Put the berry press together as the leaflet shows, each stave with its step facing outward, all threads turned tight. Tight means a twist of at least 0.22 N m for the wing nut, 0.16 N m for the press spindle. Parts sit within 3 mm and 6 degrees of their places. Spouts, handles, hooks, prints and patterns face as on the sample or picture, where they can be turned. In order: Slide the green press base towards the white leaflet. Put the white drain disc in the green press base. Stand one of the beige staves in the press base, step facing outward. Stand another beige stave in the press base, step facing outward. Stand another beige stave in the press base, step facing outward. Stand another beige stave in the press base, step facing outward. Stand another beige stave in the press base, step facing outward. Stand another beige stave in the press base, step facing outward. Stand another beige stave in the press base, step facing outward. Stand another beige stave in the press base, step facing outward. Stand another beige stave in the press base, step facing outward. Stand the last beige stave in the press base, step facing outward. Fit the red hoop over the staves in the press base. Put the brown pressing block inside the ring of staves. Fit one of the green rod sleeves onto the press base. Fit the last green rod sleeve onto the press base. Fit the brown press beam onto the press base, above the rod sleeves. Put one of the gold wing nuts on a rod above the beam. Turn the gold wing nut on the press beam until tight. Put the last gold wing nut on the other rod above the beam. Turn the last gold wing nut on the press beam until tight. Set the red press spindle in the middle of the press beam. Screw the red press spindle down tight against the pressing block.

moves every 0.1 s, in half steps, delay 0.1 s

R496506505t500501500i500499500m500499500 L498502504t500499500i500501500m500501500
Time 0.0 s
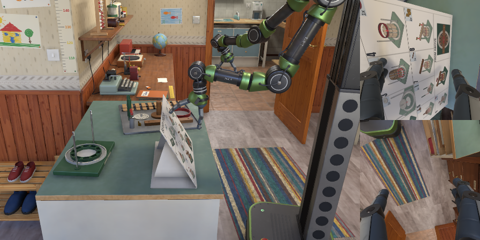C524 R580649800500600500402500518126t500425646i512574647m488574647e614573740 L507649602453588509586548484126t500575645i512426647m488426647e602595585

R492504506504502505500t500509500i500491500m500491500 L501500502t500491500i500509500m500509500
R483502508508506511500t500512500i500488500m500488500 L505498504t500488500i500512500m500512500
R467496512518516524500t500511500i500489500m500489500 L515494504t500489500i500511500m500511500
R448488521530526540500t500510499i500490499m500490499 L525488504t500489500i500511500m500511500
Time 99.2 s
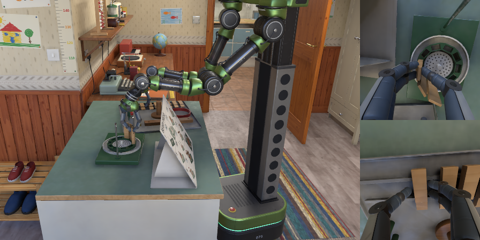C524 R439691756500600500597500525032t500475646i512524647m488524646e546641760 L443668613510598480401510497003t500509644i512489646m488489646e543617641

Rt500505500i500495500m500496500 Lt500502500i500498500m500498500
Rt500505500i500495500m500496500 L506500501t500503500i500497500m500497500
R503500500t500503500i500495500m500496501 L506498501t500504500i500496500m500496500
R502496499t500502499i500499499m500501500 L506490501t500512500i500491500m500490500
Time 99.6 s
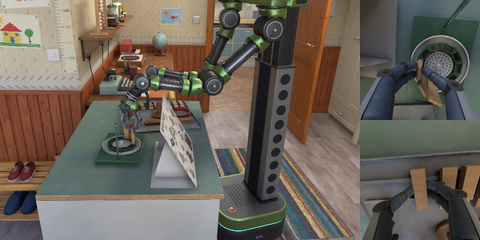C524 R439691756500600500597500525023t500480646i512520647m488521646e546641760 L443668613510598480401510497009t500512644i512486646m488486646e543617641

R502492499t500512495i500491497m500493497 L506480501t500510500m500492500
R503480498t500522490i500483494m500484494 L506464505497508500500t500508501
R505470496500498500500t500528485i500477490m500478491 L511448512493518498500
R508458491499492496500t500526487 L522442529487538492500i500498501
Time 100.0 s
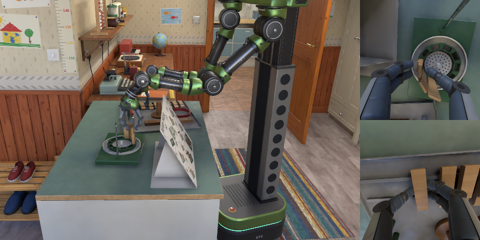C524 R439689756500600500597500525020t500482644i512519647m488520646e546641760 L443665613510597480400510499027t500523645i512478646m488478646e543617641

R510452483497486490500 L532444546480556487500
R514450469495478484500 L542454563474572485500
R520452457493472480500 L549466576472580486500
R525456446493468478500 L554476582470586487500
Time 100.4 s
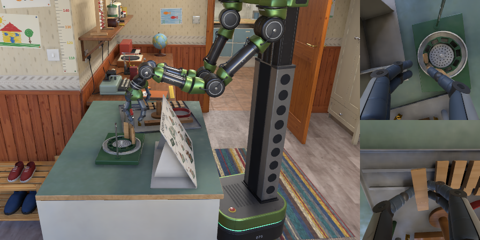C524 R441681751507600498593494535019t500483644i512519647m488520646e542639760 L448655622506593463408519534029t500524645i512477647m488478646e548622647

R528462441493468478500 L557484582470588490500
R529466436492468476500 L558488581471588492500
R531470432492466476500 L558490581474588495500
R531472432492466476500 L560492580475588496500
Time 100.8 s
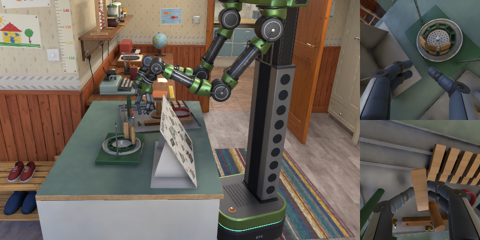C524 R446675741521598497584484552019t500483644i512519647m488520646e537637758 L457652635488586450435532569029t500524645i512477647m488478646e559631653

R533476430492466476500 L559494578474590499500
R531478432492468476500 L558496577474590502500
R532480429492468476500 L558496577475590504500
R532480429493468478500t500524489i500477490m500478491 L558498577478590507500
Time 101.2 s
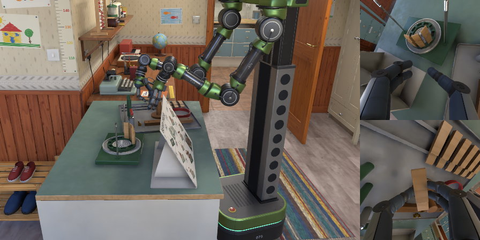C524 R450671732533594498572477566019t500483644i512519647m488520646e533635755 L464651646465579449471542586029t500524645i512477647m488478646e568636656

R532482429493466478500 L556498575479590508500
R533482430493466478500 L555500574480590510500
R532482429492468476500 L554500572481590512500
R533484428492468476500 L554502572484590515500
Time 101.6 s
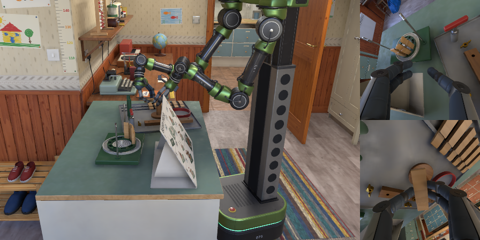C524 R456668719546589503552471580019t500483644i512519646m488520646e526630749 L473650661436570468518554582029t500524645i512477647m488478646e585643657

R533486428492468476500 L553502570483590518500
R534488429492468476500 L551504572484590519500
R536488428492468476500 L550504570486590521500
R536488428493468478500 L547508570488590521500
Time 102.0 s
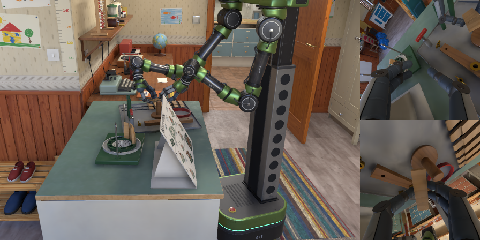C524 R461666707557582509532468589019t500483644i512519646m488520646e521625743 L481650673421561499549564559029t500524645i512477647m488478646e596645656

R536490428493468478500 L542508569490588523500
R534494429493468478500 L530514563492576519500
R534498435492470479500 L515520554493562518500
R527500450492476483500 L502520536496540511500
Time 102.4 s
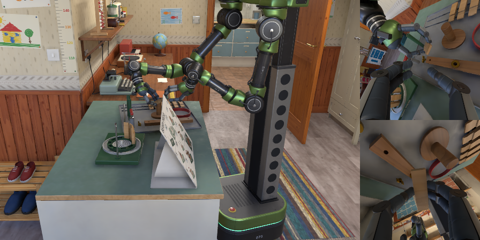C524 R466664697564575516513468594019t500483644i512519646m488520646e518621737 L486652683421553529561572533029t500524645i512477647m488478646e600646655

R522500466496484488500 L494518522498522507500
R516500481497490492500 L494512512
hold
hold
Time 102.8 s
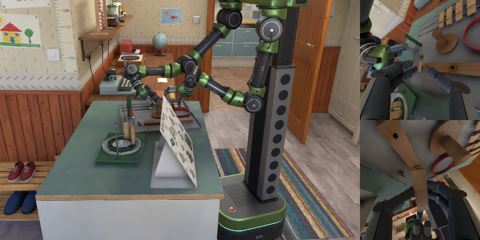C524 R469665691568571521502470595019t500483644i512519646m488520646e514616732 L485654687423551539562575524029t500524645i512477647m488478646e600646655

hold
R506498501
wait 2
L497504502t500495500i500506500m500504501
L494510505497502500500
L484516509494502499500t500495500i500506499m500504500
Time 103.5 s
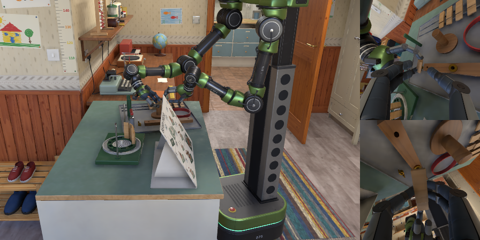C524 R469665691568571521501470596019t500483644i512519646m488520646e514616732 L484655687423551539562575524025t500522645i512479647m488479647e599646655

L480522513492502499500t500495500i500506500m500506500
Rt500523490i500476490 L480522513492500499500t500495500i500506500m500506500
L483518510t500495500i500505500m500505500
L492510506496500501500t500495500i500506500m500506500
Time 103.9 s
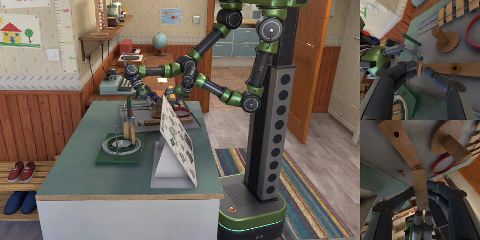C524 R469665691568571521501471596020t500483644i512519646m488520646e514616732 L481658689424553538563575520013t500516645i512486647m488485647e596645656

Lt500495500i500506500m500506500
Lt500495500i500506500m500506500
Lt500495498i500505498m500504498
Lt500485492i500512494m500512494
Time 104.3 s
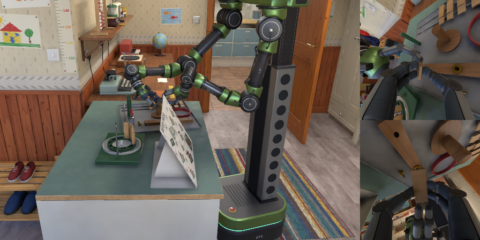C524 R469665691568571521501471596020t500482644i512519646m488520646e514616732 L480658689424553537562576519006t500512646i512489648m488489648e595645656

Lt500476486i500520489m500519490
Lt500474484i500522488m500521489
Li500523488m500522489
hold
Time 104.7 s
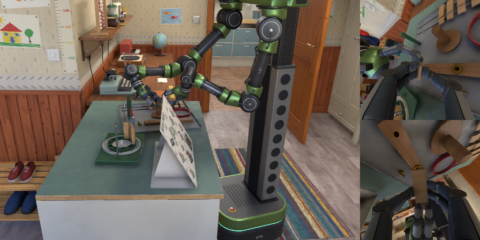C524 R469665691568571521501470596020t500482644i512519646m488520646e514616732 L480659689424553537562576519002t500510644i512490647m488490646e595645656

Lt500476486
Rt500512496i500488496m500488496
Rt500501500i500499500m500499500 L503500500
R506496501t500499500i500501500m500501500
Rt500498500i500503500m500503500
R503494500t500497500i500503500m500503500 L506500501
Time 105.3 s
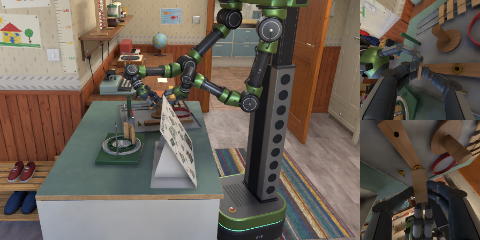C524 R469664691568571521501471596024t500480645i512521647m488522646e514616732 L480658689424553537562576519002t500510644i512490647m488490646e595645656

R499492498 L510502500502498499500
R488486501501504504500m500500499 L511496492505490496500
R476478505501512512500t500498500m500500499 L503484478510476493500
R465474516502524523500t500498500m500501500 L486466455516460488500
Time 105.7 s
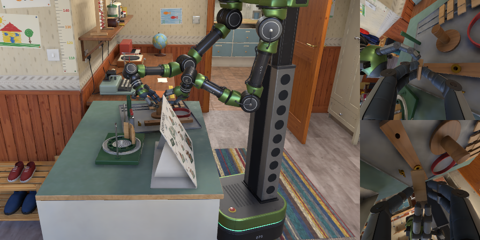C524 R466663690567572520504470595028t500477645i512523647m488523646e513614732 L481658688423554534563574524002t500510644i512490647m488490646e596645656

R458478531505538536500t500498500m500501501 L466450431522442483500
R455486546508548547500 L450440410528430481500
R456494558508554554500 L442440396530424480500
R455498564508558557500 L442446386530422480500
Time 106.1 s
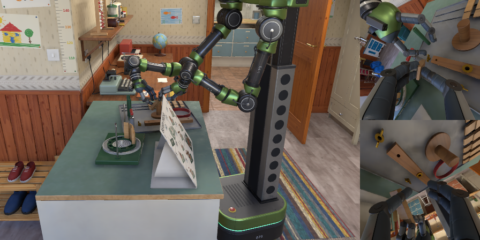C524 R459660695554583510529471591031t500476645i512523647m488524647e517620736 L475650677420557517557564551002t500509644i512490647m488489647e592645656

R458502564508558557500 L444452382532422479500
R459506566508560557500 L445456376532420479500
R462512563508560557500 L446460375532420479500
R466520558508554554500 L447464372532420479500
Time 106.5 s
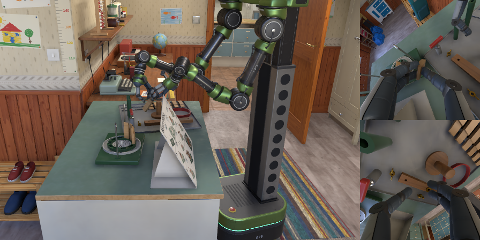C524 R450661707523597499568485571031t500475645i512523647m488524647e531632745 L464642654427568491530544584002t500509644i512490647m488489647e577640651

R473530548506546545500 L448468371532420479500
R482532533505534534500 L447474370532420479500
R492530519504520519500 L447480367530420477500
R499522508503510510500 L449488366530422477500
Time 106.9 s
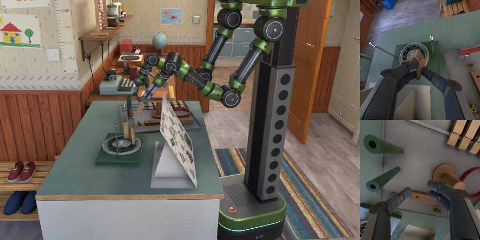C524 R445666713501600499584499554031t500475645i512523647m488524647e541638748 L455637632444579475493526596002t500509644i512490647m488489647e563633645

L452494366532422479500
L456510368532420479500t500477487i500524487m500523488
R503502500 L461530374530420480500
L471556394530422480500
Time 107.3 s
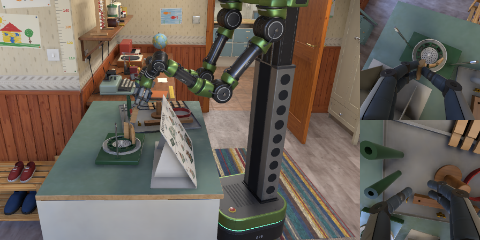C524 R445668713499600500585501553031t500475645i512523647m488524647e542639749 L447639610468590470454513588002t500509644i512490647m488490647e551623636

L482582423530424480500
L492596459527432482500
L495598494519446486500
L492586516513464490500
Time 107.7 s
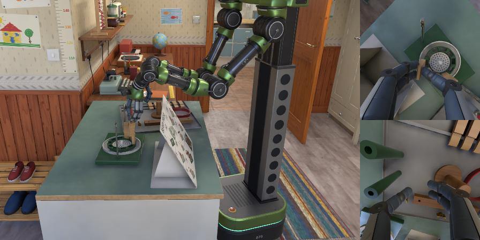C524 R445668713499600500585501553031t500475645i512523647m488524647e542639748 L445651600488596476426507567002t500509644i512490647m488490647e547618631

L485568526506480495500
L482548526
L486532521
L492520513
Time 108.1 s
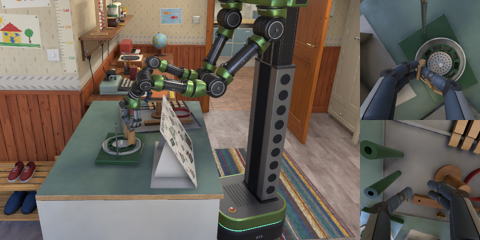C524 R445668713499600500585501553031t500475645i512523647m488524647e542639748 L442662604494598479419508558002t500509644i512490647m488490647e545616633

L496510508t500478488
L501504504
hold
hold
hold
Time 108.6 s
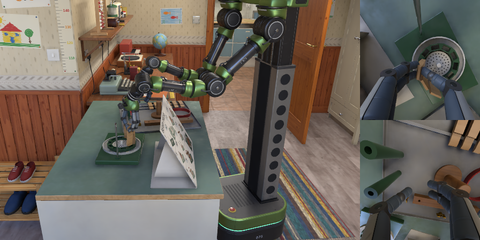C524 R445668713499600500585501553031t500475645i512523647m488524647e542639748 L441664604494598479419507558002t500509644i512490647m488490647e545616633

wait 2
L502500503498498497500
L501500504495498494500
L499500506492496489500
L499500506491494484500
L501502504490494487500
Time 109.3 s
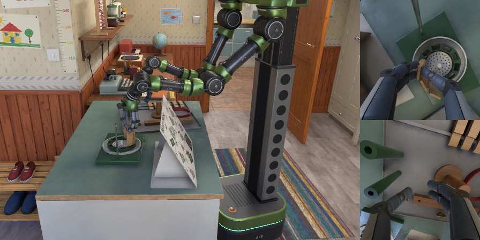C524 R445668713499600500585501553031t500475645i512523647m488524647e542639748 L440664605498597476418512556002t500509644i512490647m488490647e543614634

L502504503
L502508503
L504506502t500478489m500524487
L501504502
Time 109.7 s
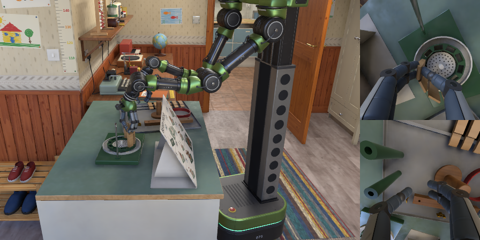C524 R445668713499600500585501553031t500475645i512523647m488524647e542639748 L440666605504596473418519554002t500509644i512490647m488490647e540611635

L503504500
L501502502
L501500502
hold
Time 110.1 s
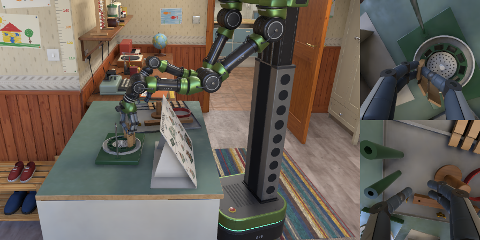C524 R445668713499600500585501553031t500475645i512523647m488524647e542639748 L440668605504596473418519554002t500509644i512490647m488490647e540611635

hold
hold
R503500500
hold
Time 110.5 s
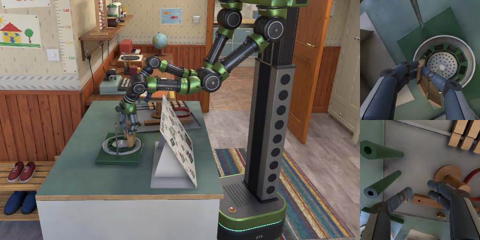C524 R445668713499600500585501553031t500475645i512523647m488524647e542639748 L440668605504596473418519554002t500509644i512490647m488490647e539610635

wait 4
L503490500t500489495i500513494m500513494
Lt500501500i500501500m500501500
Lt500501500i500499500m500499500
L500488500t500502500i500497500m500497500
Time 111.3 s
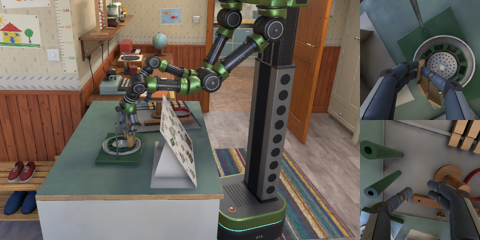C524 R445667713499600500585501553031t500475645i512523647m488524647e542639748 L440668605504596473418519554006t500512645i512488647m488488647e540611635

L501484502t500503500i500496500m500496500
L503476500t500508500i500491499m500492499
L507458502500502503500t500511500i500489499m500490499
L508438504501506504500t500509501i500492500m500492500
L514412509503512510500i500496500
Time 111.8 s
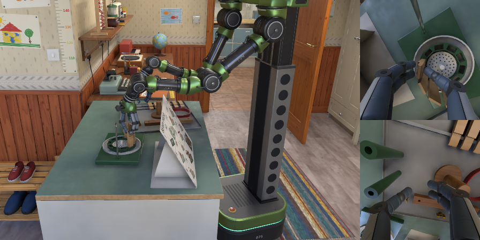C524 R445667713499600500585500553031t500475645i512523647m488524647e542639748 L440666605504596473418519554020t500519645i512481647m488481646e540611635

L523396518505518514500
L540392530506524518500
L554396542508528517500
L567402552507530520500
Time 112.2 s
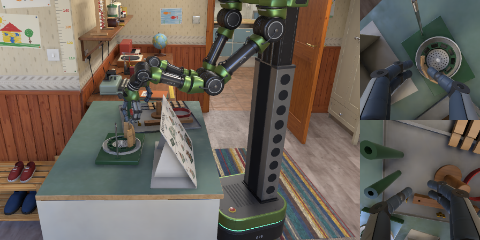C524 R445667713500600500585500553031t500475645i512523647m488524647e542639749 L443651607495597475422512561029t500524646i512477647m488477647e544615635

L574406559507532520500
L582414563509532518500
L586422568509532518500
L590430570509532518500
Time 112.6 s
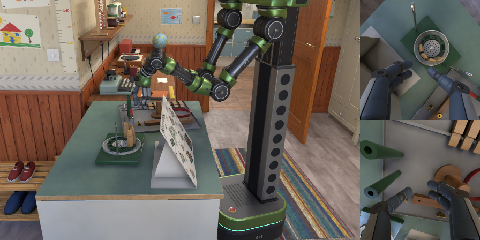C524 R445667713500600500585500553031t500475645i512523647m488524647e542639748 L453635616480596481433501574029t500524646i512477647m488477647e552623637

L594436575509532518500
L596442575509532518500
L599452578509530518500
L596468578509530518500
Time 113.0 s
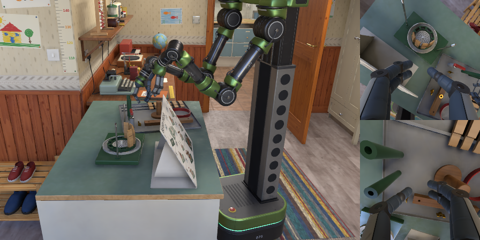C524 R445667713500600500585500553031t500475645i512523647m488524647e542639748 L469622630465593491450490586029t500524646i512477647m488477647e562632640

L591484574508530517500
L572502559507524512500
L551512542504518509500
L530514523504510505500
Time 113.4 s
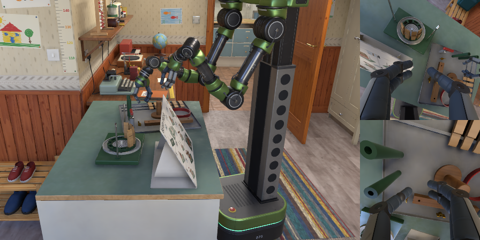C524 R445667713499600500585501553031t500475645i512523647m488524647e542639748 L481619640456590499464483592029t500524646i512477647m488477647e570636642

hold
hold
hold
hold
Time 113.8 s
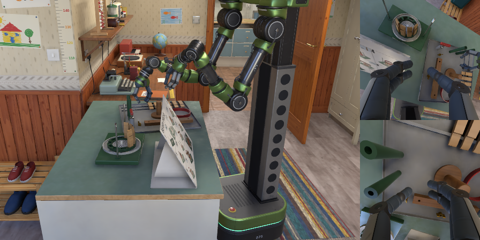C524 R445667713499600500585500553031t500475645i512523647m488524647e542639748 L485621643454589503468481593029t500524646i512477647m488477647e574638643

B500501496
B501503483
B503505466
B504508450
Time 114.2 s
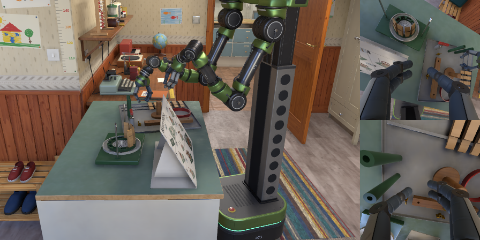C524 R445667720499600500587501548031t500475645i512523647m488524647e544639751 L482620648454589505473481594029t500524646i512477647m488477647e571638644

B505510439
B505511434
B505510435
B504509443
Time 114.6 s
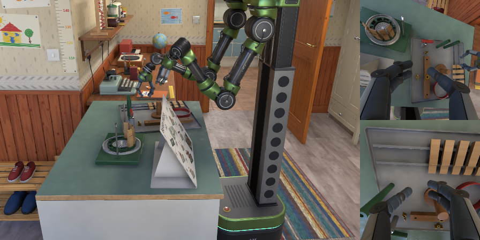C524 R448668746500600500595500532031t500475645i512523647m488524647e551639758 L471621669456589513491481598029t500524646i512477647m488477647e558638648

B504507455
B502504472
hold
hold
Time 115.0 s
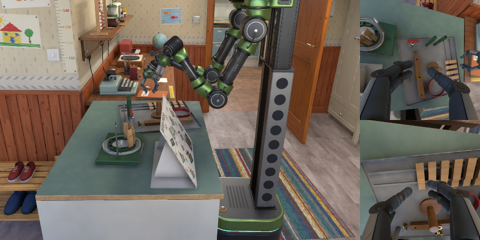C524 R453667758499600500597501523031t500475645i512523647m488524647e555639761 L468620679458589517500481598029t500524646i512477647m488477647e552638651

hold
hold
hold
hold
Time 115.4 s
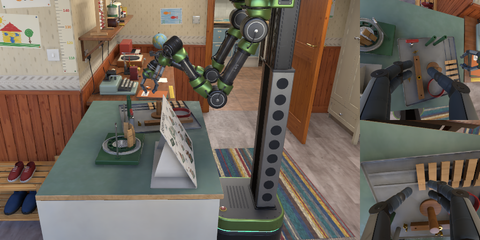C524 R452668759500600500597500523031t500475645i512523647m488524647e554638762 L467621680458589517499481598029t500524646i512477647m488477647e551638652

hold
hold
hold
hold
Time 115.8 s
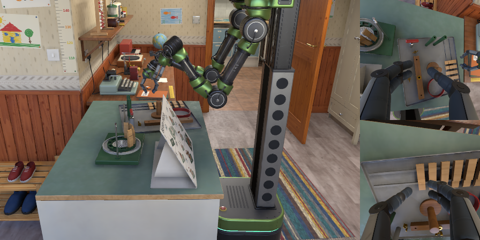C524 R452667759499600500597501523031t500475645i512523647m488524647e554638762 L467621680458589517499481598029t500524646i512477647m488477647e551638652

hold
R503516500
R502536499
R503568498 L504500502
R502590496
